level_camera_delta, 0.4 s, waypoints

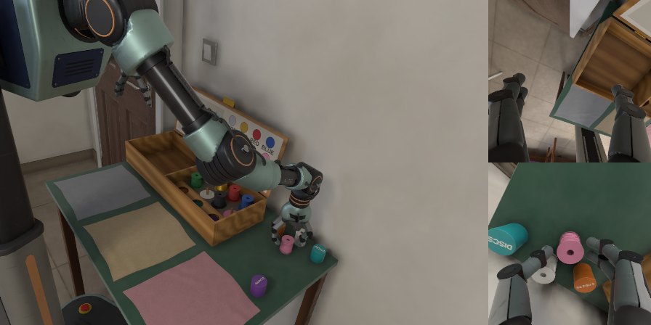R 229 692 746, -1 100 0, -100 -1 6, 51, tips 0 -34 146, 12 33 146, -12 33 147. L -387 478 1246, 0 100 0, 91 0 -42, 126, tips 0 75 145, 12 -74 147, -12 -74 147. Base. Camera 736, 6 50 86, 99 -13 0

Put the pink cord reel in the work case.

R500500500500500500489t500505500i500495500m500495500 L500500500500500500500 B500500500
